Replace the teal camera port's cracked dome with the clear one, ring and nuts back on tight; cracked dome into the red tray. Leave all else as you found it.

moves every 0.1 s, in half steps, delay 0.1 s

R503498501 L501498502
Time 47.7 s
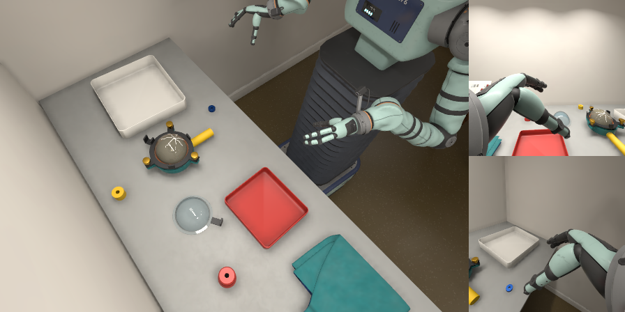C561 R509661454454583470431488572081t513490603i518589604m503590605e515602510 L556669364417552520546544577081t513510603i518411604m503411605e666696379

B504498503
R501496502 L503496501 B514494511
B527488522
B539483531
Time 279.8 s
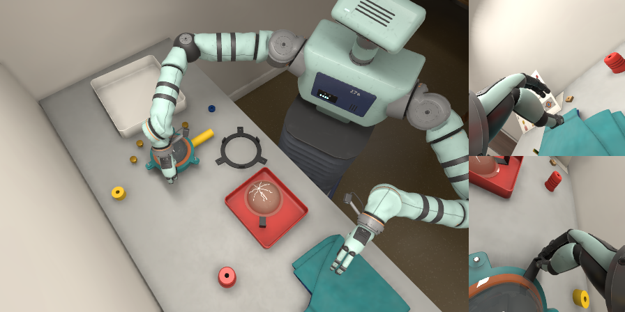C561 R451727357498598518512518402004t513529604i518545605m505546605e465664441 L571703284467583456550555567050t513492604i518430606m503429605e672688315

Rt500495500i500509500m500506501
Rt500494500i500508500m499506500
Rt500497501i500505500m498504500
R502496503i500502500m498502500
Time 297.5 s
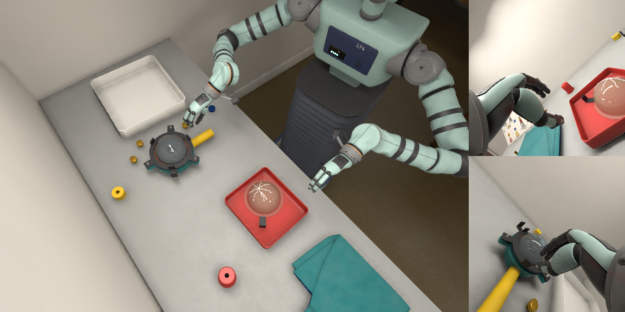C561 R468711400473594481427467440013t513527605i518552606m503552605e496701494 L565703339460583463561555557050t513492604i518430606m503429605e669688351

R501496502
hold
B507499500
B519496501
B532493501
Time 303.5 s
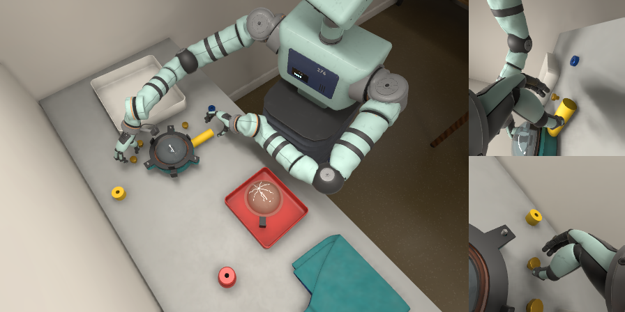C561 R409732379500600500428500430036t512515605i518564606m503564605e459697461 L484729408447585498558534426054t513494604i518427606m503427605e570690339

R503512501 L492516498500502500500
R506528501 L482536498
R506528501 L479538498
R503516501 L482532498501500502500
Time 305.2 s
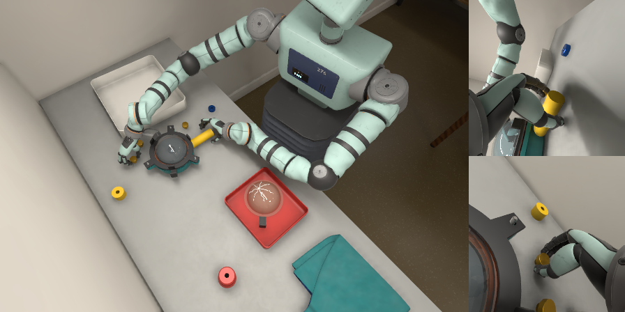C561 R410740379500600500428500430024t513521605i518557606m503559605e460700461 L477739407447585498557534425054t512494604i518427606m503427605e567695343

Rt500499500i500499500m500495500 Lt501502500
Rt500502499i500498499m500499500
R503498501t501509498i499495498m500499499
Rt502516496i499491498m500498499
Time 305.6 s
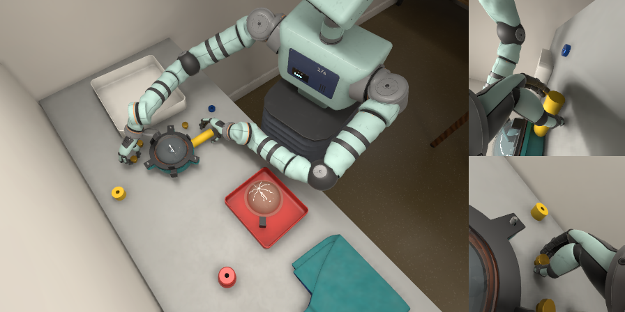C561 R410739379500600500428500430022t512520605i518554606m503554606e460700461 L477739407447585498557534425054t512494605i518427606m503427605e567695343

Ri499492498
Rt501513497m500496499
Ri500491497
Ri500490497 Lt502502499
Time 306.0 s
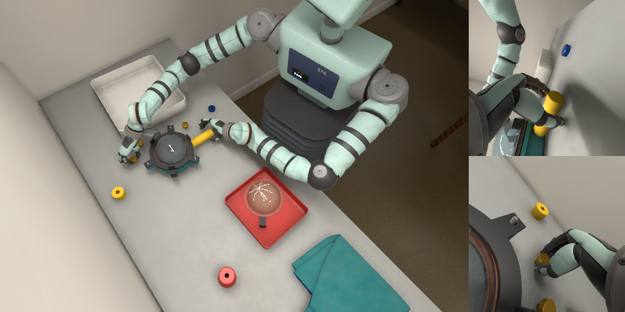C561 R410740379500600500428500430019t513523605i518554606m503555605e460700461 L477739407447585498557534425054t512494605i518427606m503427605e567695343

Rt501513496
Rt501514496m501496498 Lt502503499
R503492501501498502500 Lt501498500i500502500m500503501
R503470501501492502500t501515496 Lt500494501i500504500m500505501
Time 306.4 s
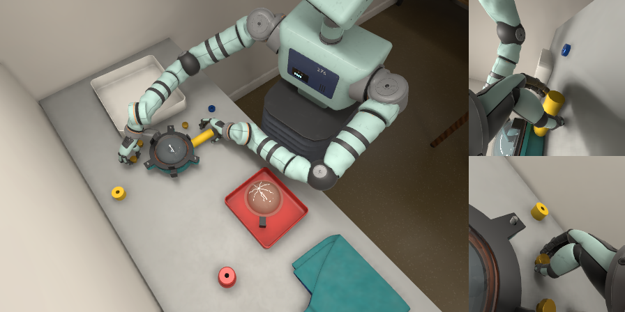C561 R410740379500600500428500430019t512523605i518554606m503555605e460700461 L477739407447585498557534425054t513494604i518427606m503427605e567695343

R503444501500484500500t502515496i499490497 Lm500505500
R503414501500476500500 Li500504500m500505500
R508394502500466500500m500495498 Lt501496500i500505500m500505500
R527394501500450500500t503517495i499489496 Lt501496500m500505500
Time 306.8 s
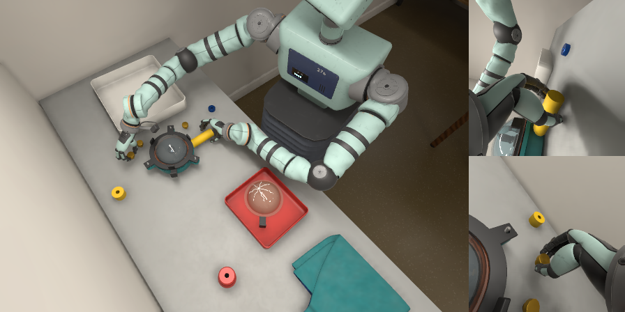C561 R410729379500600500437500423019t512523604i518554606m504555605e458695462 L477740407447585498557534425045t512489605i518431606m503433605e567695343

R552404498500436500500 Li500505500m500505500
R581434495500424500500 Lt500496500i500505500m500505500
R603464495502414499500 Lt500496500i500506500m500505500
R612484494501412497500 Lt500496500i500506500m500505500
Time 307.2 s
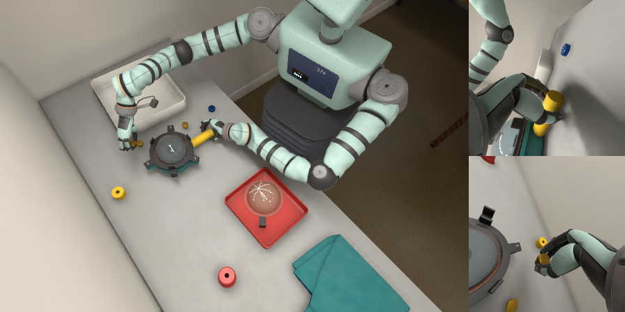C561 R420710378499600500478500402019t512523604i518553605m503555605e455688463 L477740407447585499557535425035t513485605i518436606m503439605e568695343

R615494491501414497500 Lt500495500i500506500m500500499
R616498493501414497500 L503498501t500495500i500501500
R616498493501414497500 Lt502478494i499515496m500509497
R614504492502412499500 Lt505459480i499529488m500517494
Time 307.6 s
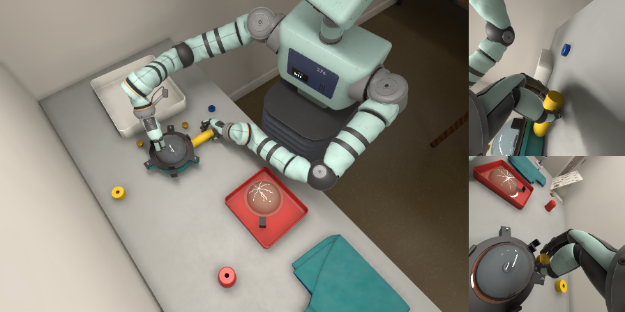C561 R444709376499600500542500409019t512523604i518553605m503555605e456690460 L477740407447585499557535425030t513482605i518440606m503439605e568695343

R606512492502410499500 Lt508448463i499539478m501523490
R579528495502418499500
R549544498502430499500 Lt509449463i500540477m501524490
R526540499501450497500
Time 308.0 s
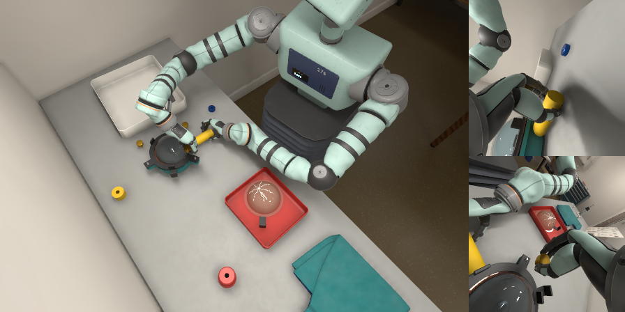C561 R465712375499600500588501453019t512523604i518553605m503555605e459691450 L477740407447585498557535425025t513479604i517441606m505441605e568695343

R510528500502470499500e516512470
R504518502500482500500
R503510501500490500500
R503502501
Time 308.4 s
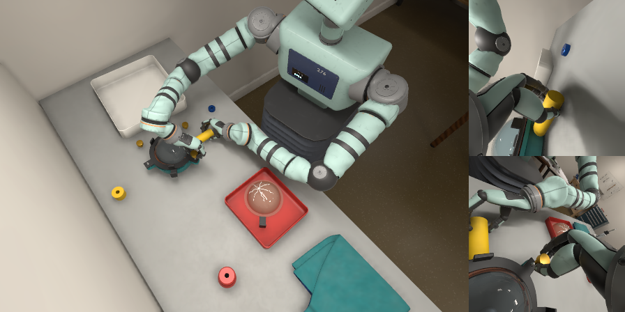C561 R468720375500600499598500479019t512523604i518553605m503555605e462694445 L477740407447584498557535425025t513479604i518441606m503441605e568695343

R503500501501498502500
hold
hold
hold
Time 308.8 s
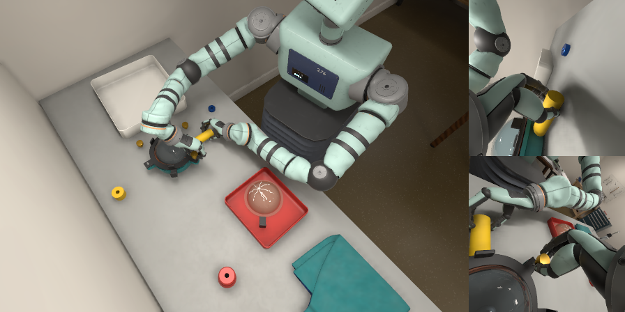C561 R468721374500600500598500481019t512523604i518553605m503555605e462693444 L477740407447584498557535425025t513479604i518441606m503441605e568695343

R502500503
R501504504
R501506504
R501504502
R503504501
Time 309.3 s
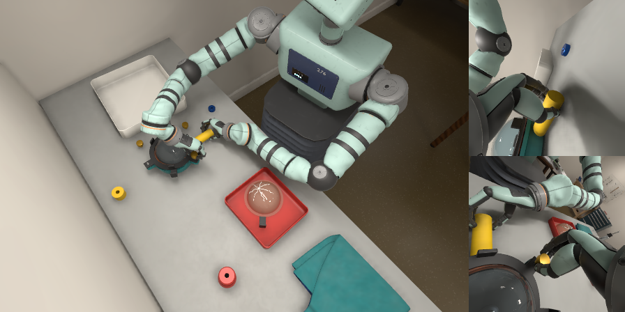C561 R468722375500600500598500481019t512523604i518553605m503555605e462694445 L477740407447584498557535425025t513479604i518441606m503442605e568695343

R503502501
hold
hold
hold
R503498501500548500500
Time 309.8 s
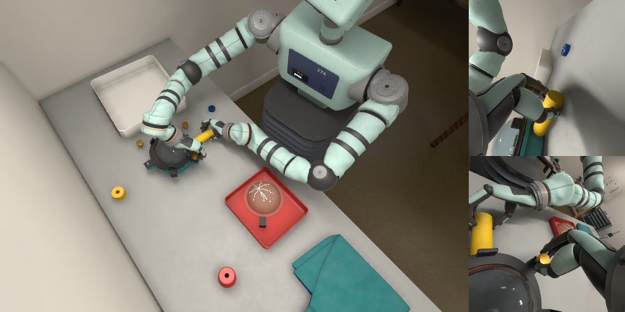C561 R468723375500600500598500481019t512523604i518554605m503555605e462695445 L477740407446584498557535425025t513479604i518441606m503441605e567695343

R504498499500598500500
R504498499498614501500e500550575
R503498498498616501500
R502498496497616499500e505530557
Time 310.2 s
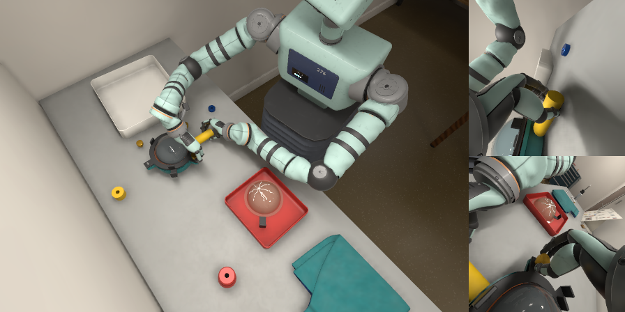C561 R469723375499600501564502423019t512523604i518554605m504555605e462702456 L477740407447584498557535425025t513479604i517441606m503442605e568695343

R502498496497616499500
R502498496497616499500e507514514
R501498497498616501500
R501500497500616500500
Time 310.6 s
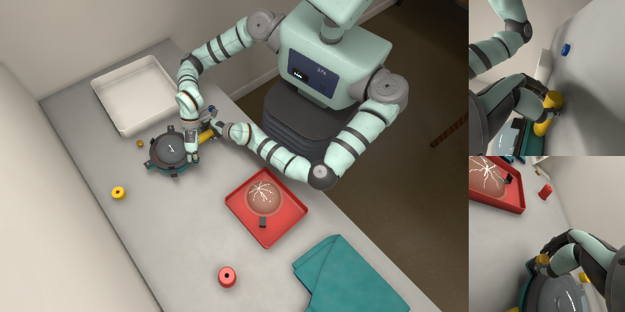C561 R468723374500600501481501402019t513523605i518553605m504555605e463706465 L477740407446584498557535425025t513479604i517441606m503442605e568695343

R499498496498614501500e519510439
R498498497498610501500
R499498498501604502500
R499498498501570502500
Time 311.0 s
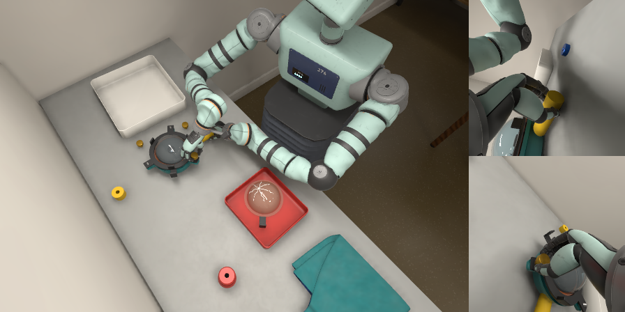C561 R468723374501600499419501441019t512522605i518553605m504554605e466707454 L477740407446584498557535425025t513479604i517441606m503442605e567695343

R501498497501528504500
hold
R501498502
Rt505516495i499492497
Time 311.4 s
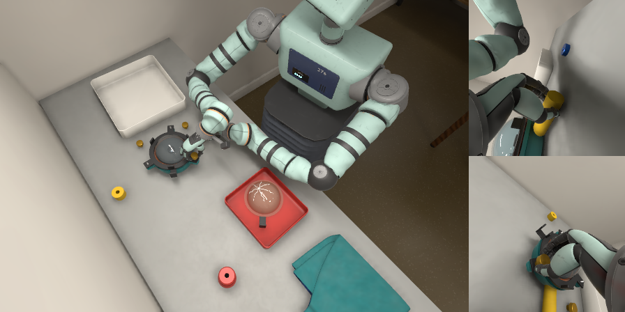C561 R468723373499600499405499470019t511522604i518552605m503554604e469708447 L477740407446584498557535425025t512480604i517441606m503442605e567695343

R501496502502496499500t502507499i499496499m500498500
R502496503502492499500t500499500i500501500m500501500e490490507
R503496505502462499500e477486530
R505496504502422499500t499499500i500501500m500502500
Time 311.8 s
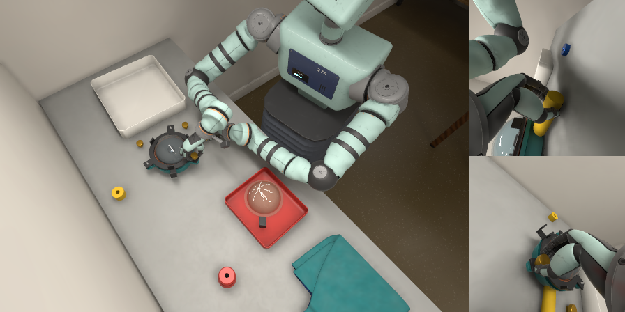C561 R468723373500600500407500464021t512521605i518554605m503555605e468707447 L477740407446584499557535425025t513479604i517441606m503442605e567695343

R505496504500398500500t499498500i500501500m500502500
R502496503498388501500t499496500i500503500m500504500
R502496503499386498500t501496500i500507500m500505500
R502496503499386498500i500507500
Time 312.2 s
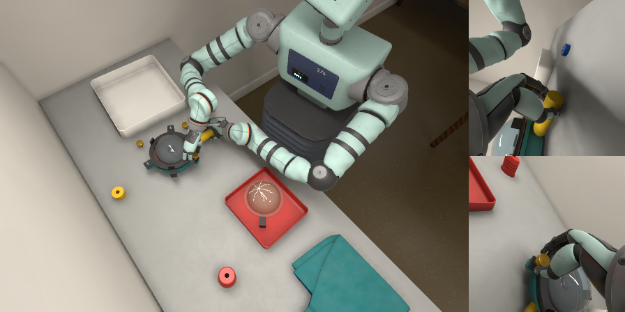C561 R468723374500600501447500415025t511519605i518556605m503557605e463705461 L477740407446584498557535425025t513479604i517441606m503442605e567695343

R501496502497388499500t501499500i500504500e497496509
R501496502499388498500t501500500
R501496502499388498500e501486458
R503496501499386498500
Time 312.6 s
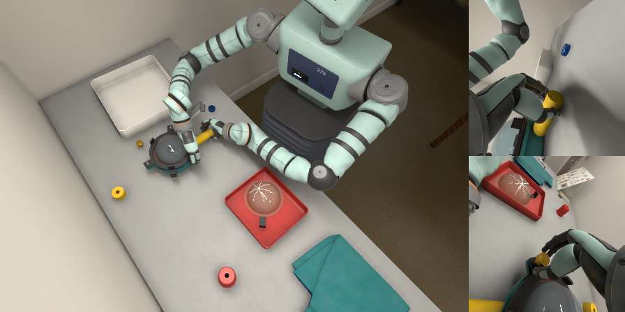C561 R468723375499600501539501408033t512516605i518562605m503561605e461703464 L477740407447584498557535425025t513479604i517441606m503442605e568695343

R503496501499386498500e506476421
R503494501499388498500
R503494501499416498500
R503494501500462500500
